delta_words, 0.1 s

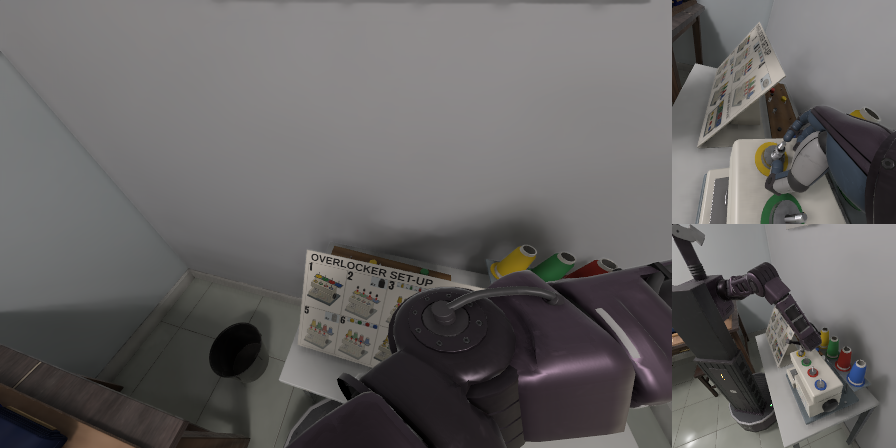R 442 493 180, -23 96 -15, -63 -3 77, 18, tips 14 16 91, 15 58 92, 6 37 58, -8 35 51, -18 34 46. Base. Head -45 46. Camera 714, 0 72 69, 100 0 0

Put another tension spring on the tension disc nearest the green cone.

R left 1 up 12 away 2 cw 1 open 5t500498501i499507499m500500504r500498502l500500501 B500500500 E501500
